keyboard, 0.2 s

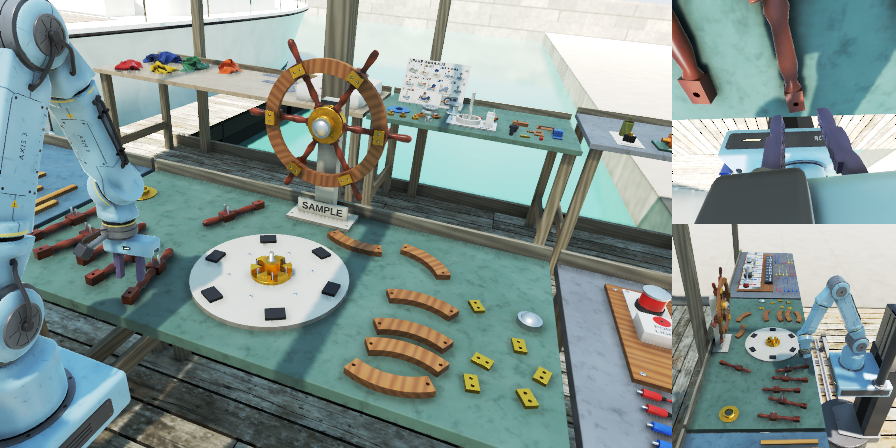R -411 586 796, -2 99 -14, 99 0 -14, 34. Base. Camera 651, 4 48 88, 100 -8 0

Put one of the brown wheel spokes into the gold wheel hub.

> d1 f7 s1
